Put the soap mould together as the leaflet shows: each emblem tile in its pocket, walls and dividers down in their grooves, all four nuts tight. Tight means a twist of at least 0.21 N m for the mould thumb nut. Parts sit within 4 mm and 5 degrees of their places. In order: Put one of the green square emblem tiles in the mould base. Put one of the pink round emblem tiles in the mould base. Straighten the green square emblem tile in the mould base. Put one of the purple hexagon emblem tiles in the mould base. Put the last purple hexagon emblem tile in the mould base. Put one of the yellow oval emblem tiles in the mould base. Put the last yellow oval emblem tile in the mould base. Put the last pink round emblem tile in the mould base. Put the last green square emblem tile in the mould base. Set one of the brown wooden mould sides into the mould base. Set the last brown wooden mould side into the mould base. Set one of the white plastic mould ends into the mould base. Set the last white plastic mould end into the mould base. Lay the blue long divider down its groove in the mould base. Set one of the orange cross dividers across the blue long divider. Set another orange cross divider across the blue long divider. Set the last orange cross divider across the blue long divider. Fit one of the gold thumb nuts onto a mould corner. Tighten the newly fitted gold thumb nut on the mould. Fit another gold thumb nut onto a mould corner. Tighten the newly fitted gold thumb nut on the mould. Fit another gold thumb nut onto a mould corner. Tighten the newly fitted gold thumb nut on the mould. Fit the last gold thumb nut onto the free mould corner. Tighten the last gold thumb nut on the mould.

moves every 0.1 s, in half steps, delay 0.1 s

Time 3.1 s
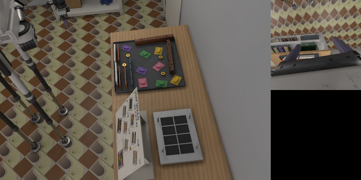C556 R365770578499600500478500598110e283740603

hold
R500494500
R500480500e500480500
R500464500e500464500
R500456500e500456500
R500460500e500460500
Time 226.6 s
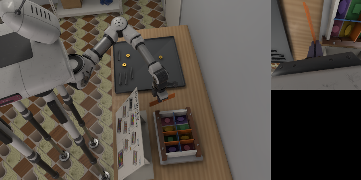C556 R516805434498600501536502407003e464724507

R554498409499530497500
R549498419500526500500
R540500431500522500500
R530508449498516499500
R520516465498510499500
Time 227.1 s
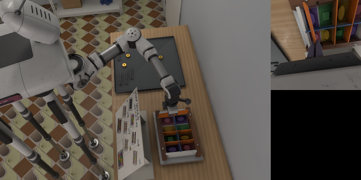C556 R528805412499600501512501401003e482727488

R513520481501506498500
R505516491501504498500
R503510499
hold
R500500500
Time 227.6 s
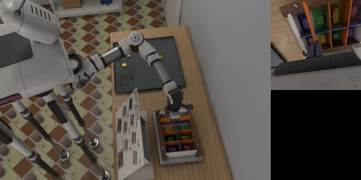C556 R531809408499600501508501400003e486730484

hold
hold
hold
R500502500499500504500
R498506499497500508500
R499508497499502508500
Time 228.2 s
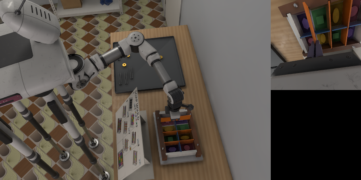C556 R531810408498600500508500400003e486731484

R501508498500500506500
R500508500
R500506500499500502500
R502504501
R504502499
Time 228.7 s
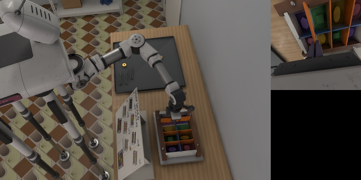C556 R531812408493600500508500400003e487733483

R502502501501500496500
R500504500500500494500
R500506500500500494500
R498506499500500494500
R498506499
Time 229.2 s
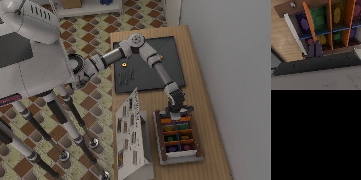C556 R531813408497600500508500400003e486733483

R498506499501500496500
R500506500501500498500
R500504500
hold
hold
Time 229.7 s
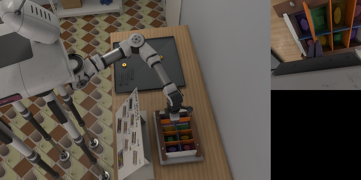C556 R531814408499600500508500400003e486733483

hold
R499502502
R499508502
R500512500
R500512500
R500510500
R500510500
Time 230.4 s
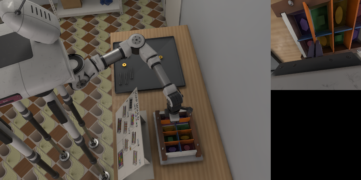C556 R531816408499600500508500400003e486734483

R500512500
R500512500
R500512500
R500510500
R500510500
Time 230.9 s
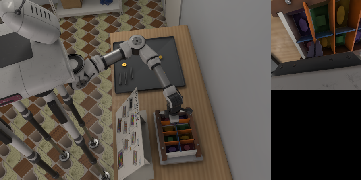C556 R531820408499600500508500400003e487736483

R498512499
R498512499
R500512500500502500500
R500510500
R500510500
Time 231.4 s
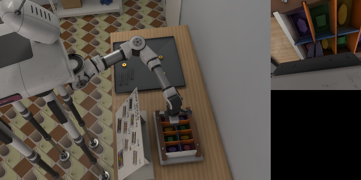C556 R531823408499600500507500400003e487737483

R500508500
hold
hold
R500504500499500502515
R500504500499500502510
hold
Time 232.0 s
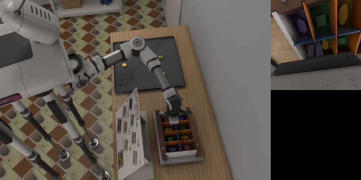C556 R531824408500600500507500400004e487738483

hold
R500496500
R500488500
R499476502
R497458501
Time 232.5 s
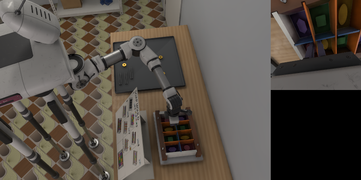C556 R531823408499600500507500400013e487738483

R496448507500500500528
R491454520
R483470537e475486536
R473486561
R465496579
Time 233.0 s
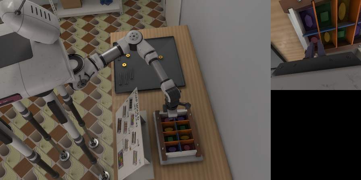C556 R528812414499600500507500400013e483732488

R456500591502498501500
R452500598
R453500602
R453500602
R453502600
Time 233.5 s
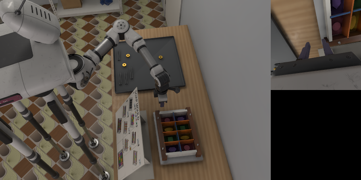C556 R516812439500600501508501400041e466728507

R453502600500498500500
R453500602
R453500602
R453500600
R453500602
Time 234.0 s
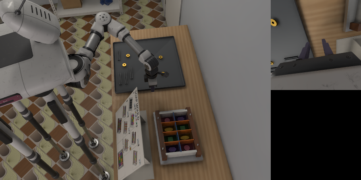C556 R503812467500600500509500400041e440725521

R451500602501498503500
R451500602e408502515
R453500600e410500510
R453500600e414498505
R453500602
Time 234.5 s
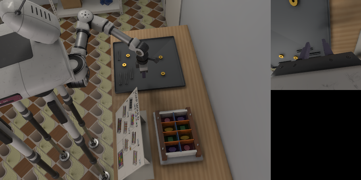C556 R491812494499600500510500400041e414724526

R453500602
R451500600500498500500
R453500600
R453500600
R453504600
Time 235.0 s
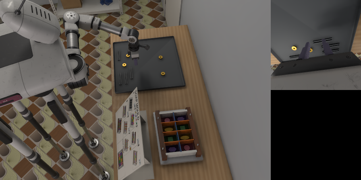C556 R478812521500600499511500401041e394724525

R452512598502498501500
R456524593
R462544580
R469556566
R478560547
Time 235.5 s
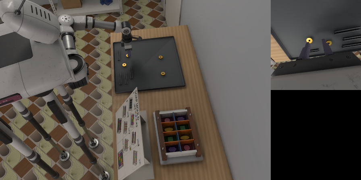C556 R467819545499600500511500401041e384729524

R485552531
R492534516
R497516508
hold
R500502500
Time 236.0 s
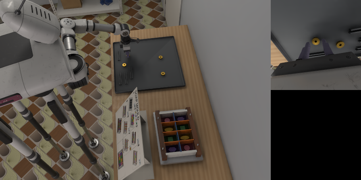C556 R464829551499600500511500401041e384735525

hold
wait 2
R502510501500498500500
R502520501
R500520500500498500500
R500514500
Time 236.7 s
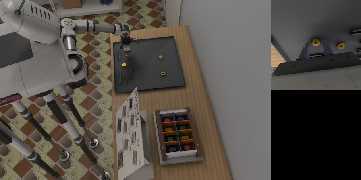C556 R464831551499600500512500401041e385737525

R500508500
hold
hold
R500500500500500500479
hold
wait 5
